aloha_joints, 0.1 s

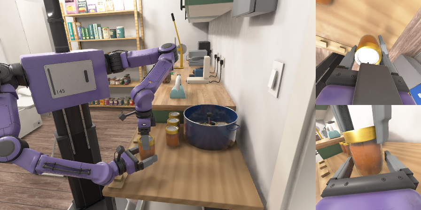R joints 38 12 102 68 -7 -41 66, 434 182 89, 2 100 0, 100 -2 0, 92. L joints 105 48 59 116 -67 -81 143, 436 176 152, 0 0 -100, 82 -58 0, 71. Torso joints 811. Base. Camera 1022 -178 586, -75 55 -36, 60 80 -5
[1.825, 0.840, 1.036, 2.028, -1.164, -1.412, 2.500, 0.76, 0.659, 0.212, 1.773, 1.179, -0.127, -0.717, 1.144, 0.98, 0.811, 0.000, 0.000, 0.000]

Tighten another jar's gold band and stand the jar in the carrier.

[1.803, 0.846, 1.058, 2.028, -1.173, -1.427, 2.230, 0.71, 0.657, 0.212, 1.773, 1.178, -0.127, -0.718, 1.142, 0.65, 0.812, 0.000, 0.000, 0.000]
